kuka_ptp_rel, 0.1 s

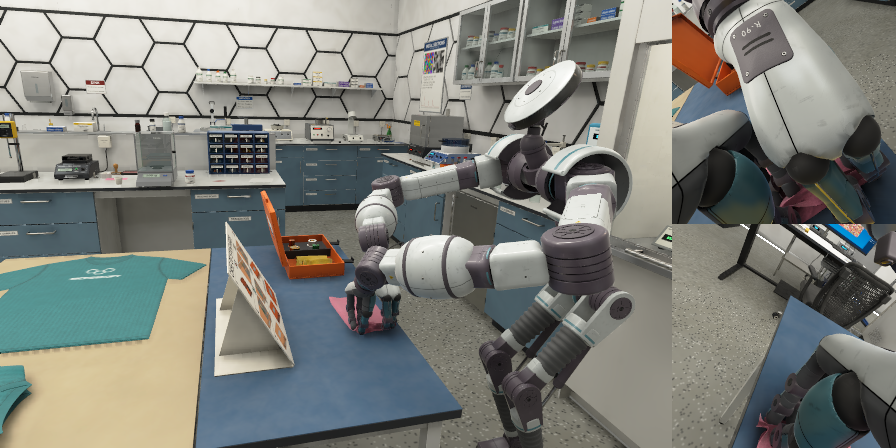R joints 102 19 -92 95 87 -49 -21, 624 205 821, -1 0 -100, -4 100 0, 1, tips 21 46 153, 34 64 155, 9 72 154. L joints 107 57 -97 98 107 -45 -46, 709 218 821, 2 1 -100, -27 96 0, 6, tips 22 -39 154, 34 -67 154, 9 -64 155. Torso joints 422. Base. Camera 903 1322 1445, -10 -95 -28, -99 10 3

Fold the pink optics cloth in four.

R: GRIP(0.0)
R: SET_thumb({thumb_x -0.1, thumb_y 1.3, thumb_z -0.4})
L: PTP_REL {A1 0.03, A2 -0.05, A3 0.03, A4 -0.04, A5 0.01, A6 -0.05, A7 0.03}
L: GRIP(0.0)
L: SET_thumb({thumb_x 0.1, thumb_y 1.6, thumb_z 0.0})
L: SET_index({index_x 0.0, index_y 1.7, index_z 0.0})
